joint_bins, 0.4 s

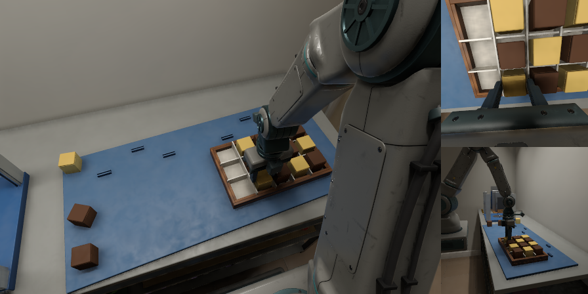R joints 17 26 4 132 -6 22 -11, 415 -87 79, -1 -1 -100, 5 -100 0, 47. Torso joints 536. Base. Camera 130 134 696, 54 -18 -82, -31 -95 1

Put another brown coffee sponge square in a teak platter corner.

114 97 134 124 136 164 149 117 128 128 128 128
